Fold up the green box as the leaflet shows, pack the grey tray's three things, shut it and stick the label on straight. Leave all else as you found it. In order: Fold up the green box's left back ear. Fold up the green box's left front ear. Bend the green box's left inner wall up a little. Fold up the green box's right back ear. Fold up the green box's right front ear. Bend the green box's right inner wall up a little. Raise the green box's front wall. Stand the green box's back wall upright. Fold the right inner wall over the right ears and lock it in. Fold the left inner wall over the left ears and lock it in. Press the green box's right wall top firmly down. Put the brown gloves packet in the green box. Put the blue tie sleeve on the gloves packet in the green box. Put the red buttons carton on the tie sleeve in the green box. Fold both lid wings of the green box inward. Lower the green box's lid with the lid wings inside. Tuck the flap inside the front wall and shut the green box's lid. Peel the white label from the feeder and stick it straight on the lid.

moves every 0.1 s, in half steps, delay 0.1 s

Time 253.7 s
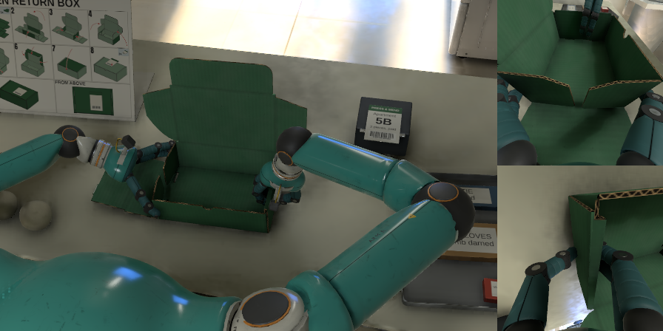C549 R498758450479595525405474520004t500489645i512509646m488511644e562688383 L442757464589542483481500402126t500592635i512399630m488409636e339720421

L503500499t500487507i500510507m500510505
L503500499t500477510i500518511m500520509
Lt500472511i500520512m500525511
Rt500519491i500487495m500484492 Lt500473510i500519510m500526510
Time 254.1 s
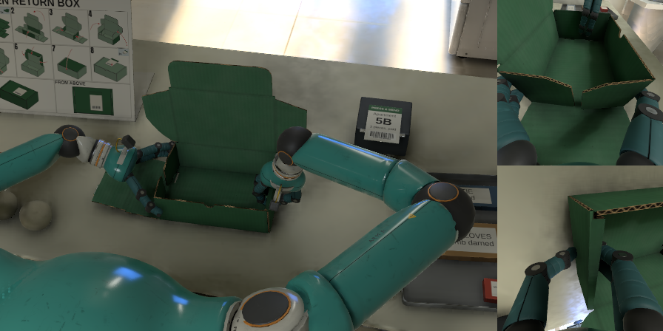C549 R498758451479595525405474520004t500488645i512509646m488511644e562688383 L442757464589542482481500402126t500584639i512407635m488411637e339720421

Lt500473510i500516508m500528511
Lt500474509m500529511
Li500514507
hold
hold
L503500499t500474509m500530511
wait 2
Lt500474509i500512506m500531511
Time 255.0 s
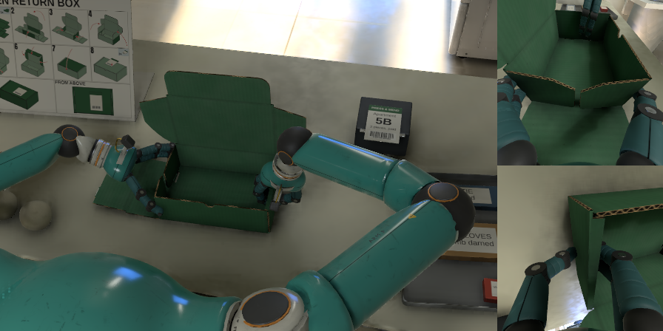C549 R498758450479595525405474520004t500488646i512509647m488510644e562688383 L442757464589542482481500402126t500583640i512410636m488413638e339720421

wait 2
R495500502498500495500t500518491i500489495 Lt500475509m500532512
R493500501497500485500t500517492i500490496m500486493
R493500501497500480500t500516493i500491496
R495502502495498481500t500515493m500488494e474488529 Li500511506m500533512
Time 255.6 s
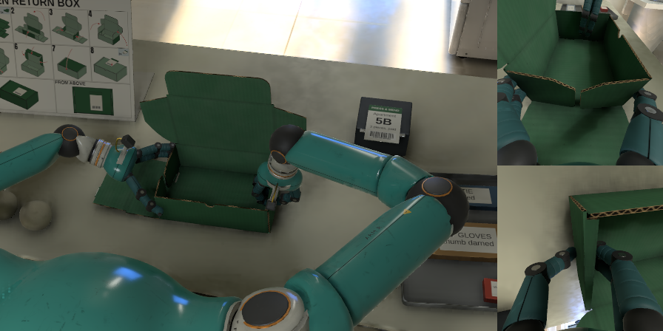C549 R498758450487596523404482520004t500488646i512509647m488510644e560687386 L442757465589542482481500402126t500584640i512410636m488413638e339720421

R496502503495500481500i500492497
R495502502497500480500t500515493m500490495
R496502500497500480500i500493497 Li500510505m500534511
R497502501496500482500m500491496
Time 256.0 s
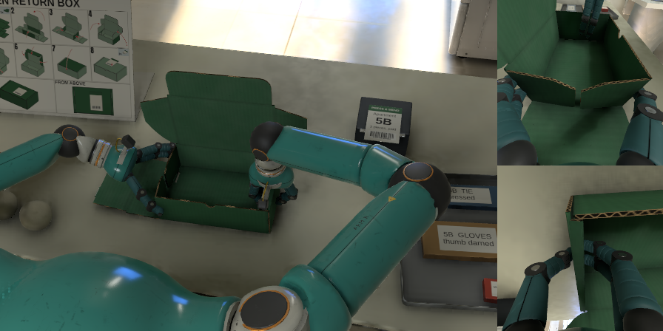C549 R498758451501598521402497520004t500487646i512508646m488509643e555685392 L442757465589542483481500402126t500584640i512410636m488413638e339720421

R497502501497500489500
R498502499498500495500
R500502500 Lt500475509i500509505m500535512
hold
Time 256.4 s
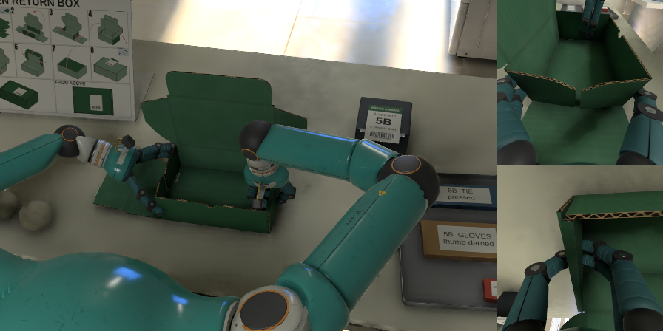C549 R498759450508598519402505520004t500487646i512508646m488508643e551685395 L442757464589542483481500402126t500584640i512410636m488413638e339720421

Rt500511496i500495499m500494498 L503500499
Rt500504499i500498500m500498500 Lm500536511
Rt500499500i500501500m500501500
Rt500498500i500502500m500502500 Li500508504m500537511
Rt500497499i500503500m500504500
Ri500503500m500503500
Rm500501500
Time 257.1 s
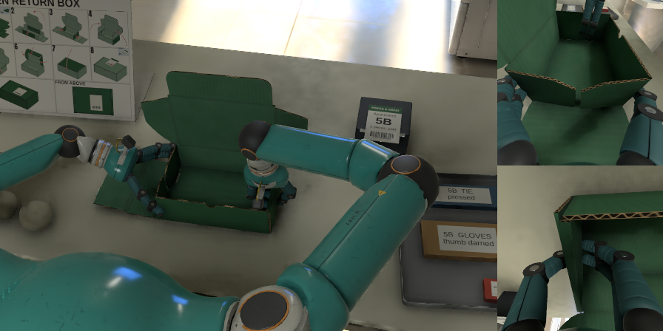C549 R498759450508598519402505520009t500484647i512510646m488510643e551685395 L442757464589542483481500402126t500584640i512410636m488413639e339720421

Rm500498500 Lt500476509i500507504m500538512
Rm500497500
Rm500497500
hold
hold
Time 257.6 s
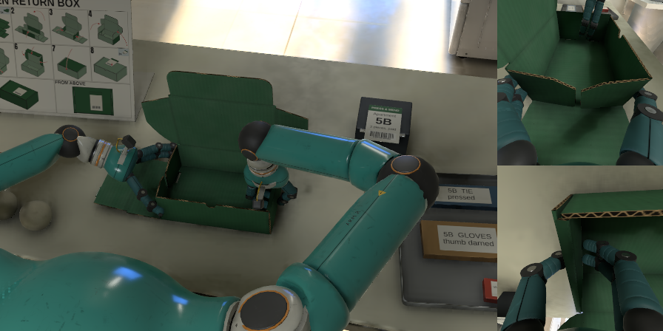C549 R498759450509598519402505520011t500483646i512512646m488509643e551685395 L443757464589542483481500402126t500584639i512410637m488414639e339720421

Li500506503m500539511
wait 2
Rt500493500i500509500m500509501
Ri500510500m500511502 Li500505502
Rm500511503
Rm500508502
Li500504502m500540511
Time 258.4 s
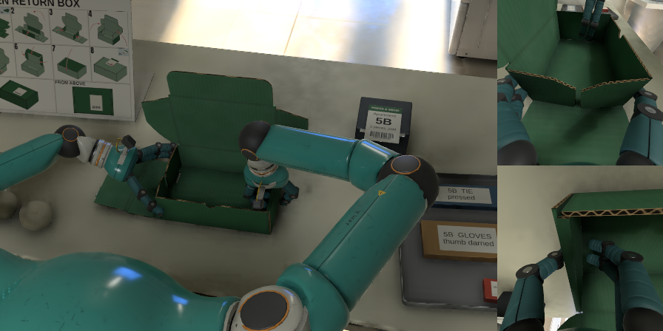C549 R498759450509598519402505520026t500476646i512521646m488518645e551685395 L443757464589542483481500402126t500584639i512411636m488414639e339720421

hold
hold
hold
Lt500477508m500541511
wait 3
R502474505493500505500 Li500503502m500542511
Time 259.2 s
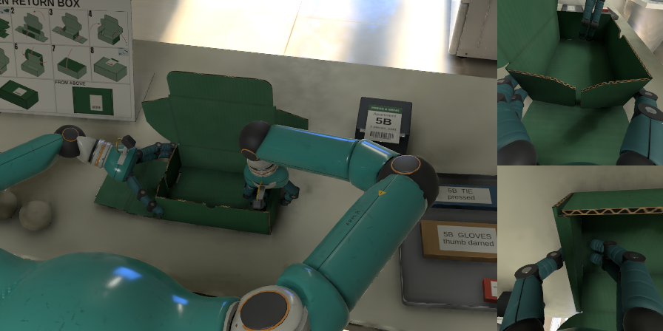C549 R498759450509598519402505520029t500476646i512522646m488522646e551685395 L442757464589542483481500402126t500584639i512411636m488414639e339720421

R503450511485502510500t500501499i500501500m500501500
R503438511488502509500t500505499i500498500m500498500
R501438507493500505500t500504500
R500444504t500499500i500496500m500496500 Lt500470507i500527511m500513504
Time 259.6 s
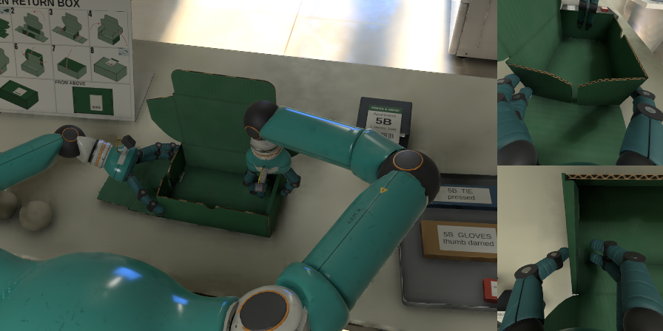C549 R498750452503599511402501521029t500476645i512523646m488522646e551681395 L442757464589542483481500402126t500572644i512412637m488436647e339720421

R500454500t500498500i500501500m500496500e498472499 Lt500514497i500510507m500473495
R500474500m500496500
Ri500502500m500496500 Li500496500m500474493
Rm500496500 Lm500490496
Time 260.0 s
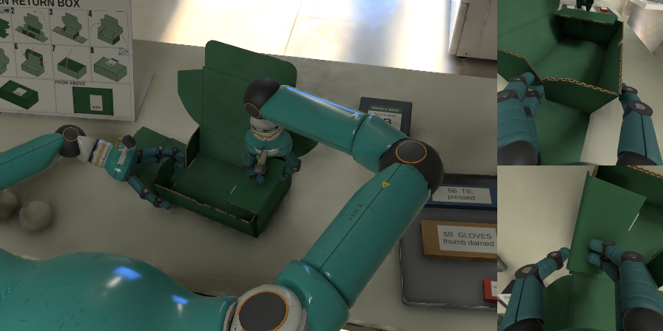C549 R498740452503599510402501521026t500476645i512521646m488518646e551676395 L443757464589542483481500402124t500569647i512424645m488432648e339720421

Rm500496500 Lm500497499
R500500500m500496500 L500500500
Rm500496500
Rm500496500
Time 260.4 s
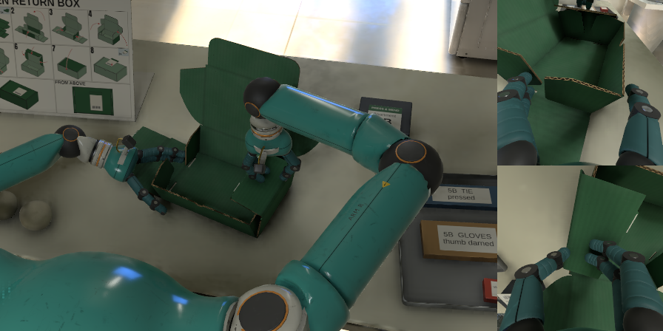C549 R498740452503599510402501521024t500476645i512522646m488514646e551676395 L443757464589542482481500402126t500578644i512422644m488422644e339720421

Rm500496500
Rm500496500
Rm500496500
Rm500496500
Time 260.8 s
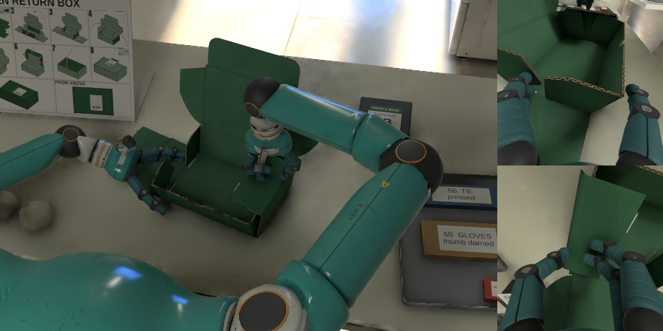C549 R498740452503599510402501521022t500476645i512522646m488509646e551676395 L443757464589542482481500402126t500579644i512422644m488422645e339720421

Rm500498500
Rt500511497i500493498m500493497
R501502498t500522492i500484495m500486493
Rt500529487i500478492m500480489
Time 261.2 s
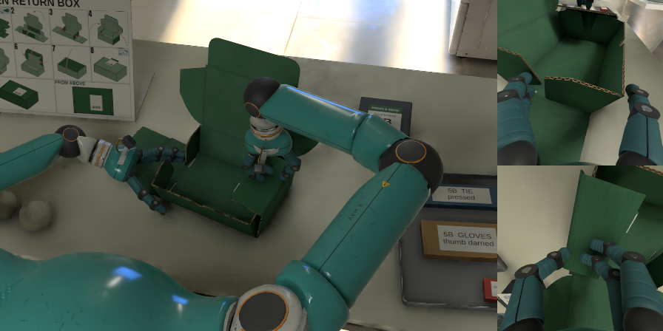C549 R498740452503599510402501521018t500478645i512521646m488505646e551676395 L443757464589542482481500402126t500579644i512422644m488422645e339720421

Rt500522489i500482493m500483491
Rt500514494i500490497m500486494
Rt500506498i500498501m500491497
Rt500500501i500502503m500496499
R500504500t500493505i500506506m500508504
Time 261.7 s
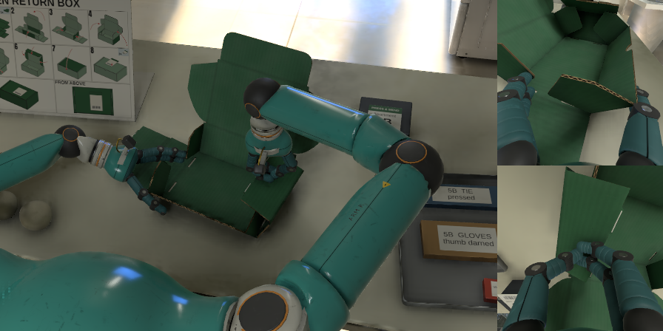C549 R498740452503599510402501521000t500495640i512503641m488497643e551676395 L443757464589542482481500402126t500579644i512422644m488422645e339720421

R499510502i500505505
R500518500499500502500i500503504m500507503
R501528498t500499501i500501503
R504538497t500502501i500501503
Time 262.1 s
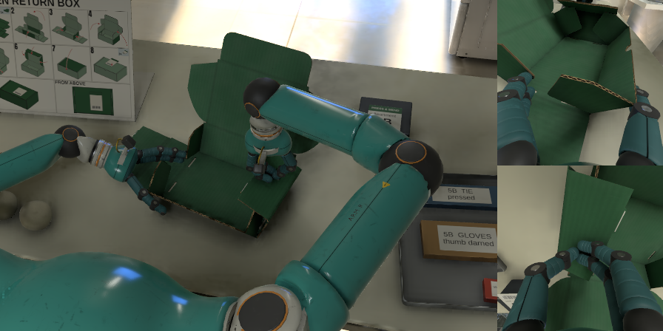C549 R497740453502599511402500521000t500489645i512504644m488500645e551676395 L442757464589542483481500402126t500579644i512422644m488422645e339720421

R503540499i500501503
R503542499m500505503
R504544497t500503500
R504544497t500503501i500504503m500503502
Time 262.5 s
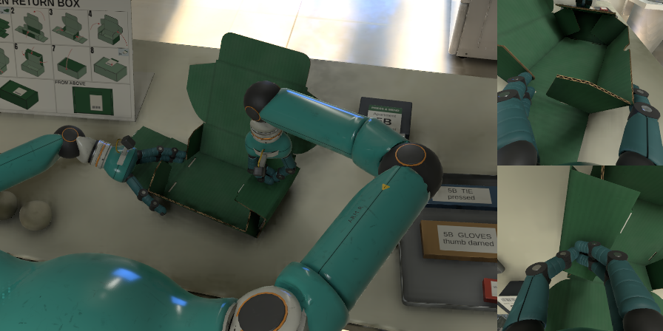C549 R497741452502599511402500521000t500490645i512500644m488501644e551677395 L442757464589542483481500402126t500579644i512422644m488422645e339720421

hold
Rt500503501
Rt500499501i500505503m500503502
Rt500508496i500497499m500496498
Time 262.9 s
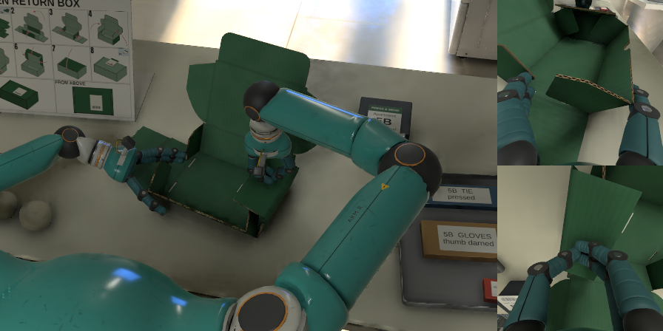C549 R497741453502599511402500521000t500492645i512501644m488502645e551677395 L442757464589542483481500402126t500579644i512422644m488422645e339720421

Rt500518490i500489495m500488494
R505540496t500526484i500483491m500482490 L494498506
R503528495t500523487 L480492507
R501518494t500521488 L467486509t500506496i500494496m500494496
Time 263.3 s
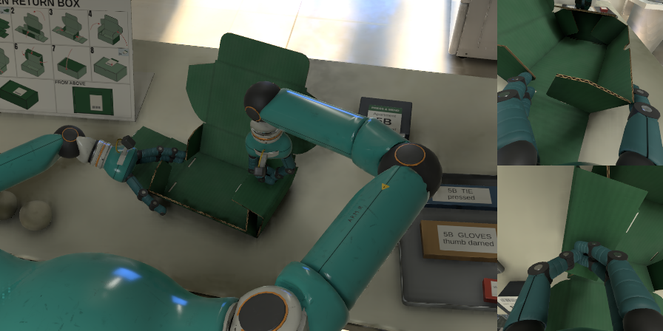C549 R498742453502599511402500521000t500497642i512499643m488500644e551677395 L442757464589542483481500402126t500579644i512422644m488422645e339720421

R497510494i500486493 L460484510t500514490i500486490m500486490
R497506494 L455484511t500522483i500477485m500477485
R497504496 L450484511t500519485i500480487m500480487
L454488516500502500500
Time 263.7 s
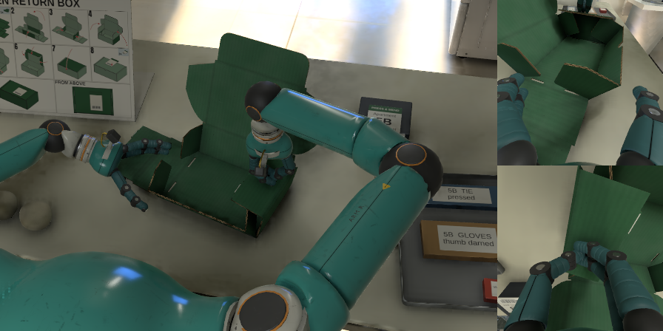C549 R498742452502599510402500521000t500498641i512499643m488499643e551677395 L433753466589542483481500402126t500591635i512411637m488410637e334717419

L471496523500508500500
Ri500485492 L495504529501514498500t500501499
R500506500 L522512535502518497500
L537520539503522499500
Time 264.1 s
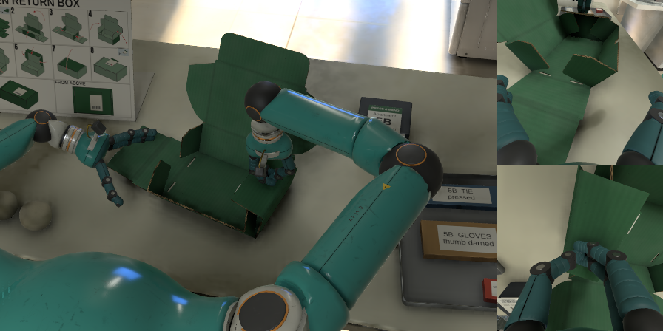C549 R498742452502599510402500521000t500498642i512499643m488499643e551677395 L427752471588542478475500403126t500602626i512400630m488398629e336716421

L543522542503524499500
L543522542504524497500
L539522536503520499500
L535518524502514501500
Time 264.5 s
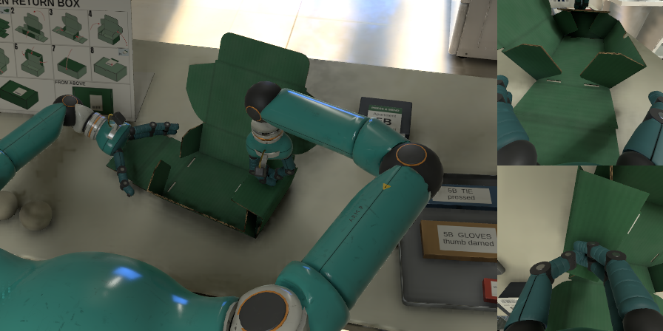C549 R498742452502599510402500521000t500498642i512499643m488499643e551677395 L435756479584540463458503409126t500602626i512399630m488398629e359719433

L528520507502508501500
L525522496
L524522490
L519518490500500500500
